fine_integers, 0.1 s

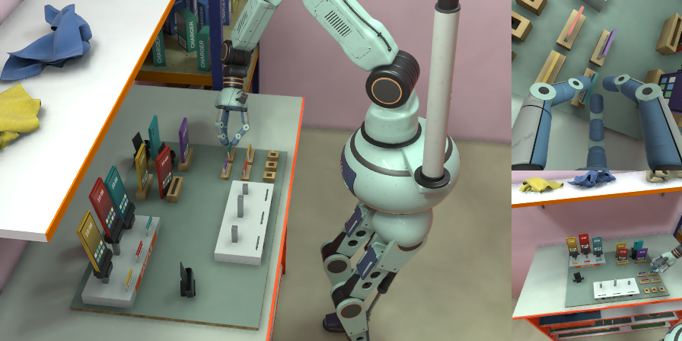R 419 -83 68, 15 63 -76, 97 -25 -1, 18, tips 0 -17 147, 14 8 146, -15 8 147. Base. Camera 514 1472 1231, -9 -77 -63, -99 11 0
41897,-8260,6761,-20614,-15954,-7468,1766,0,-1701,14658,1434,842,14629,-1465,834,14702,0,0,0

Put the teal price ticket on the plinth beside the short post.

41997,-8272,5261,-20616,-15969,-7473,1787,0,-1650,14643,1412,846,14613,-1448,815,14659,7,1,0
